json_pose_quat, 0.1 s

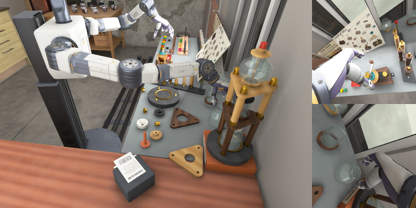R 814 -327 134, 10 -32 -94, 95 30 -1, 64, tips 15 8 125, 24 87 126, 6 86 125, -10 40 67, -22 39 60. L 583 227 283, 0 0 -100, -100 0 0, 96, tips 15 12 123, 23 -106 124, 6 -106 125, -10 -40 66, -21 -39 60. Base. Camera 425 -1056 710, 7 79 -61, 100 -9 0
{"right": {"position": [0.814, -0.327, 0.134], "rotation": [0.136, 0.582, 0.795, -0.103], "gripper": 0.064, "thumb": [0.015, 0.008, 0.125], "index": [0.024, 0.087, 0.126], "middle": [0.006, 0.086, 0.125], "ring": [-0.010, 0.040, 0.067], "little": [-0.022, 0.039, 0.060]}, "left": {"position": [0.583, 0.227, 0.283], "rotation": [0.000, 0.707, -0.707, -0.001], "gripper": 0.096, "thumb": [0.015, 0.012, 0.123], "index": [0.023, -0.106, 0.124], "middle": [0.006, -0.106, 0.125], "ring": [-0.010, -0.040, 0.066], "little": [-0.021, -0.039, 0.060]}, "base": [0.000, 0.000, 0.000]}

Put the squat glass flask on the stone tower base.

{"right": {"position": [0.814, -0.328, 0.129], "rotation": [0.138, 0.583, 0.794, -0.102], "thumb": [0.015, 0.007, 0.125], "ring": [-0.010, 0.041, 0.066], "little": [-0.021, 0.039, 0.059]}, "left": {"position": [0.582, 0.227, 0.283]}}
